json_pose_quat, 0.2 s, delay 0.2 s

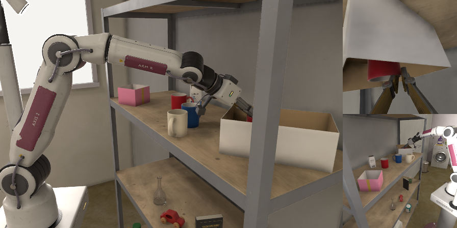R 740 41 1210, 79 23 -57, -28 96 0, 8. Camera 398 -757 1460, 9 95 -29, 100 -10 -1
{"arm": {"position": [0.740, 0.041, 1.210], "rotation": [0.457, -0.126, 0.878, 0.066], "gripper": 0.008}}

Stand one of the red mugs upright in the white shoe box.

{"arm": {"position": [0.743, 0.041, 1.191], "rotation": [0.457, -0.126, 0.878, 0.065], "gripper": 0.018}}
